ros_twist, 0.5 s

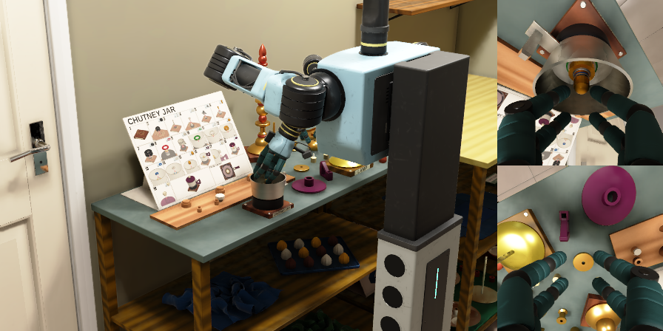R 451 -281 130, 0 0 -100, 38 92 0, 30, tips 18 -23 131, 19 23 131, -19 23 131, -19 -23 132. L 392 11 103, 35 35 -87, -71 70 -1, 22, tips 19 19 131, 19 -19 131, -19 -19 131, -19 19 131. Base. Camera -919 1446 887, 64 -67 -36, -73 -69 -1

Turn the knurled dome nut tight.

right_twist: {linear: {x: 0.000, y: 0.000, z: 0.000}, angular: {x: 0.00, y: 0.00, z: 0.00}}
right_gripper: {position: 0.030}
right_thumb: {thumb_x: 0.000, thumb_y: 0.000, thumb_z: 0.000}
right_index: {index_x: 0.000, index_y: 0.000, index_z: 0.000}
right_middle: {middle_x: 0.000, middle_y: 0.000, middle_z: 0.000}
right_ring: {ring_x: 0.000, ring_y: 0.000, ring_z: 0.000}
left_twist: {linear: {x: -0.028, y: 0.000, z: 0.000}, angular: {x: 0.01, y: 0.00, z: 2.20}}
left_gripper: {position: 0.022}
left_thumb: {thumb_x: 0.000, thumb_y: 0.002, thumb_z: 0.000}
left_index: {index_x: 0.000, index_y: 0.000, index_z: 0.000}
left_middle: {middle_x: 0.000, middle_y: 0.000, middle_z: 0.000}
left_ring: {ring_x: 0.000, ring_y: 0.000, ring_z: 0.000}
cmd_vel: {linear: {x: 0.000, y: 0.000}, angular: {z: 0.000}}
